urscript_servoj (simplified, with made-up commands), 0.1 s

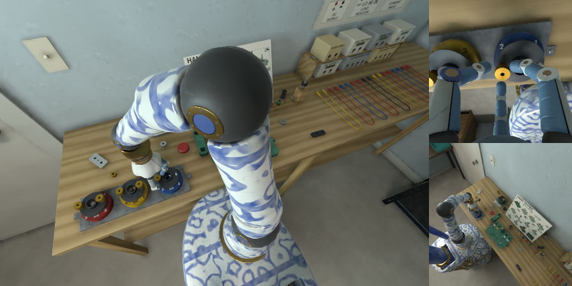R joints -31 11 8 126 -3 42 168, 332 217 80, 1 0 -100, -59 -80 -1, 35, tips 0 -25 146, 23 12 146, -21 14 146. Torso joints 522. Base. Head -22 55. Camera 7 124 675, 53 -21 -82, -37 -93 0
servoj([-0.5476, 0.1934, 0.1391, 2.2071, -0.0472, 0.7354, 2.9248])
rq_move(193)
set_thumb([0.000, -0.025, 0.146])
set_index([0.023, 0.012, 0.146])
set_middle([-0.021, 0.014, 0.146])
set_torso([0.522])
set_base([0.000, 0.000, 0.0000])
set_head([-0.3823, 0.9595])

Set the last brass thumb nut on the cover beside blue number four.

servoj([-0.5435, 0.1850, 0.1390, 2.2050, -0.0449, 0.7457, 2.9143])
rq_move(187)
set_thumb([0.000, -0.029, 0.146])
set_index([0.024, 0.014, 0.146])
set_middle([-0.024, 0.014, 0.147])
